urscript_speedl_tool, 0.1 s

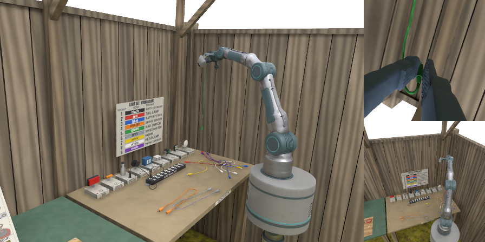R 158 41 2102, -50 26 83, -86 0 -51, 10. Base. Camera 1619, 1 23 97, 100 -5 0

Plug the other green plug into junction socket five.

speedl(in_tool([0.025, 0.121, -0.070, 0.02, 0.08, -0.08]), a=5)
rq_move(239)
set_base([0.000, 0.000, 0.00])
